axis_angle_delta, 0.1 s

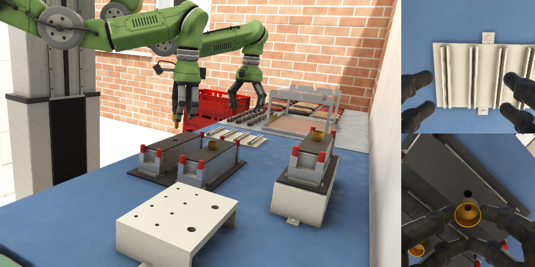R 354 55 143, 0 0 -100, -71 70 0, 20, tips 18 -18 146, 18 18 146, -18 5 142, -18 -7 142. L 412 383 138, 0 0 -100, -100 -1 0, 72, tips 19 44 147, 18 -44 146, -18 -44 147, -18 44 147. Base. Camera 792 -649 325, -46 85 -27, 87 49 8

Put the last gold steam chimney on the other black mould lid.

right position: -0.2 -0.1 -1.5; rotation: -0.42 0.74 0.52 0.1; gripper: 0.5; thumb: 0.0 1.3 -0.5; index: 0.0 -1.9 -0.7; middle: 0.0 -0.7 -0.4; ring: 0.0 0.7 -0.4
left position: 0.0 0.0 0.0; gripper: 7.2; thumb: 0.0 -0.1 0.0; index: 0.0 -0.1 0.0; middle: 0.0 -0.1 0.0; ring: 0.0 0.0 0.0
base: 0.0 0.0 0.0
